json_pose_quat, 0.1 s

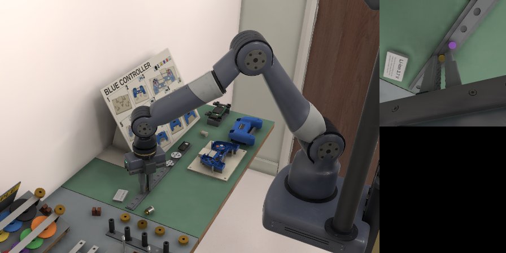R 491 281 21, -1 -1 -100, -61 -79 1, 9. Base. Camera -60 1180 858, 36 -78 -51, -90 -44 4
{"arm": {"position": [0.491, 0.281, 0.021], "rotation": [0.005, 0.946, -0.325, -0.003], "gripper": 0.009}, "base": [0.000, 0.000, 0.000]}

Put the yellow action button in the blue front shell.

{"arm": {"position": [0.491, 0.281, 0.024], "gripper": 0.007}}
